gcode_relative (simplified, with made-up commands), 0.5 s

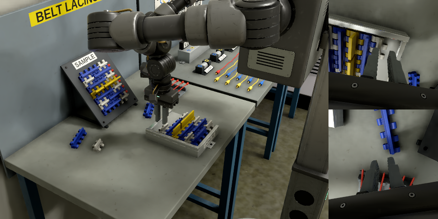R 535 -27 67, 0 0 -100, 91 41 0, 18. L 397 146 82, 0 0 -100, 100 1 0, 18. Base. Camera -181 1057 815, 44 -71 -54, -85 -53 0

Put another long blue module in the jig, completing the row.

T1 G91 G1 X0.2 Y28.5 Z12.0
T2 G91 G1 X98.3 Y66.0 Z12.0 A0.1 B0.0 C7.6 S17.8
